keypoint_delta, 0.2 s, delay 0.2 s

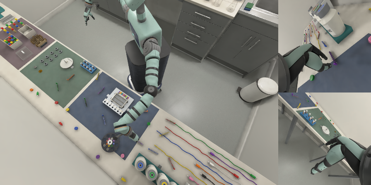R -482 820 1074, 0 100 0, -62 0 -79, 60, tips 13 -10 103, 13 89 103, 5 37 62. L -52 942 37, 0 100 0, -86 0 51, 7, tips 13 -25 104, 13 -53 105, 5 -37 62. Base. Camera 1012, -2 92 38, 100 2 0

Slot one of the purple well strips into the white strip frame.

R500500500502500503497500496t500499500i500500500m500500499 L499538497502500500502500500t500500501i500500500m499500500
